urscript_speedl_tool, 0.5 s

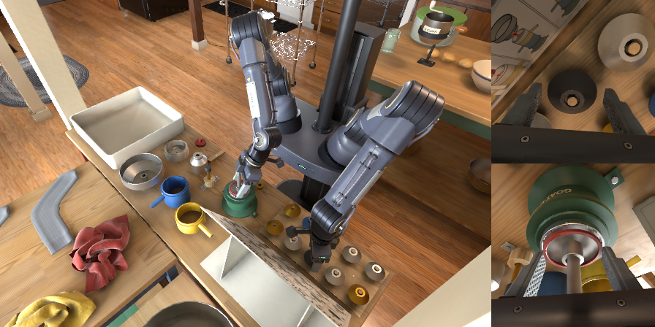R -25 788 648, -40 92 -7, 18 1 -98, 66. L 208 852 421, 0 100 0, 8 0 100, 72. Base. Camera 1670, 0 72 69, 100 0 0

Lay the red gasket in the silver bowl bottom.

speedl(in_tool([0.000, 0.000, 0.000, 0.00, 0.01, 0.00]), a=5) # right
rq_move(75) # right
speedl(in_tool([0.000, 0.000, 0.001, 0.00, 0.00, 0.02]), a=5) # left
rq_move(130) # left
set_base([0.000, 0.000, 0.000])
